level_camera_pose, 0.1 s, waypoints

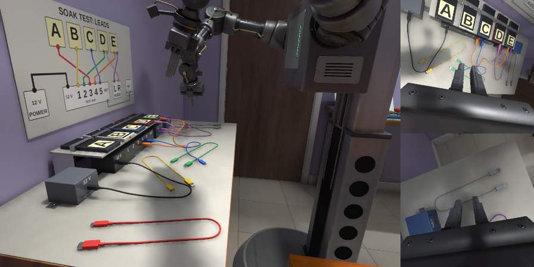R -23 190 1160, 14 87 48, 96 0 -28, 23. L -82 17 660, -34 87 34, 16 -31 94, 14. Base. Camera 321, 0 29 96, 100 -2 0
R494547540514587548596500472023 L479504415466587534516469594014 B500500500

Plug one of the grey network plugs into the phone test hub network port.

R499548545526587542585500448023
